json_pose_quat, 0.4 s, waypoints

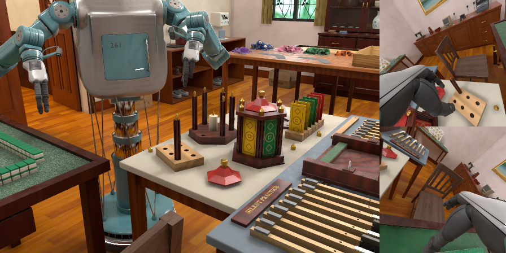R 474 -346 230, 0 0 -100, 100 0 0, 96, tips 15 -12 123, 21 106 124, 4 106 125. L 531 109 274, -7 -20 -98, -95 30 1, 29, tips 15 -16 124, 15 -77 125, 6 -44 74. Base. Camera 1648 -318 544, -87 35 -34, 37 93 -1
{"right": {"position": [0.474, -0.346, 0.230], "rotation": [0.001, 0.707, 0.707, -0.001], "gripper": 0.096, "thumb": [0.015, -0.012, 0.123], "index": [0.021, 0.106, 0.124], "middle": [0.004, 0.106, 0.125]}, "left": {"position": [0.531, 0.109, 0.274], "rotation": [0.087, 0.590, -0.801, 0.058], "gripper": 0.029, "thumb": [0.015, -0.016, 0.124], "index": [0.015, -0.077, 0.125], "middle": [0.006, -0.044, 0.074]}, "base": [0.000, 0.000, 0.000]}

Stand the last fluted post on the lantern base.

{"right": {"rotation": [0.000, 0.707, 0.707, 0.000]}, "left": {"position": [0.620, 0.049, 0.218], "rotation": [0.071, 0.739, -0.666, 0.074]}}
